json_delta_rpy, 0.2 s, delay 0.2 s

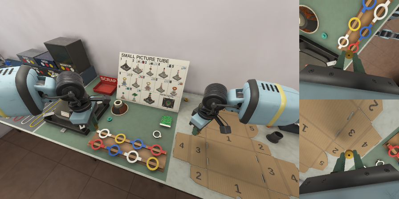R 473 -218 85, 0 0 -100, -59 81 0, 25. L 472 233 133, -1 0 -100, -100 -5 1, 23. Base. Head 0 44. Camera 196 -1 553, 72 0 -70, -1 -100 0

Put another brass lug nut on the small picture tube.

{"right": {"grip": 0.18}, "left": {"grip": 0.18}}
